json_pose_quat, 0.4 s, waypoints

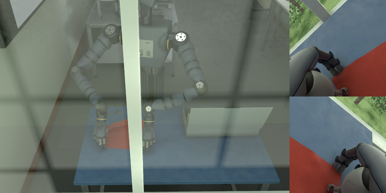R 590 -111 15, -2 0 -100, 98 18 -2, 32, tips 15 23 124, 24 71 126, 6 69 125, -10 40 66, -22 39 60. L 544 133 15, -2 0 -100, -98 -22 2, 34, tips 15 -23 124, 23 -74 125, 6 -70 125, -10 -41 66, -21 -39 59. Base. Camera 1681 477 1272, -76 -23 -60, -28 96 -2
{"right": {"position": [0.590, -0.111, 0.015], "rotation": [0.007, -0.639, -0.769, 0.007], "gripper": 0.032, "thumb": [0.015, 0.023, 0.124], "index": [0.024, 0.071, 0.126], "middle": [0.006, 0.069, 0.125], "ring": [-0.010, 0.040, 0.066], "little": [-0.022, 0.039, 0.060]}, "left": {"position": [0.544, 0.133, 0.015], "rotation": [0.007, 0.781, -0.624, -0.007], "gripper": 0.034, "thumb": [0.015, -0.023, 0.124], "index": [0.023, -0.074, 0.125], "middle": [0.006, -0.070, 0.125], "ring": [-0.010, -0.041, 0.066], "little": [-0.021, -0.039, 0.059]}, "base": [0.000, 0.000, 0.000]}

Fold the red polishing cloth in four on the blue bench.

{"right": {"position": [0.589, -0.112, 0.012], "rotation": [0.010, -0.639, -0.769, 0.011], "gripper": 0.019, "thumb": [0.015, 0.029, 0.124], "index": [0.024, 0.062, 0.125], "middle": [0.006, 0.061, 0.125], "ring": [-0.010, 0.041, 0.066], "little": [-0.021, 0.040, 0.059]}, "left": {"position": [0.542, 0.133, 0.012], "rotation": [0.009, 0.781, -0.625, -0.011], "gripper": 0.022, "thumb": [0.015, -0.029, 0.124], "index": [0.024, -0.067, 0.125], "middle": [0.006, -0.064, 0.125], "ring": [-0.010, -0.041, 0.065], "little": [-0.021, -0.039, 0.058]}}
